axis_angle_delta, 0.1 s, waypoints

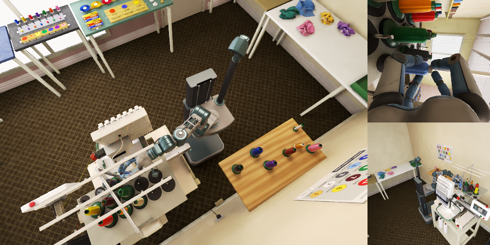R 260 -692 420, 10 -97 -20, -66 -22 72, 36, tips 0 -33 157, 20 0 153, 0 22 154, -34 0 157. Base. Camera 480 -475 1338, -33 18 -93, 45 89 1

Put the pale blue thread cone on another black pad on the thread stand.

position: -0.1 0.0 -1.3; rotation: 0.65 -0.76 -0.07 0.4; gripper: 2.1; thumb: -0.1 0.9 -0.3; index: -0.1 -0.2 0.0; middle: -0.4 -0.1 0.0; ring: 1.8 -0.2 -0.7
base: 0.0 0.0 0.0
